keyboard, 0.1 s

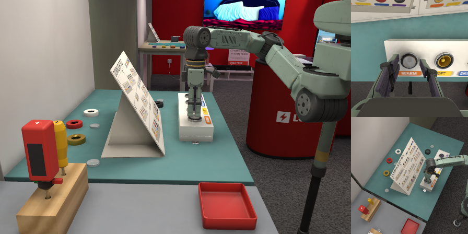R 72 316 965, 0 100 0, 0 0 100, 51. Base. Camera 413, 1 34 94, 100 -3 0

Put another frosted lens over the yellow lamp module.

> a3 r3 w1 x1
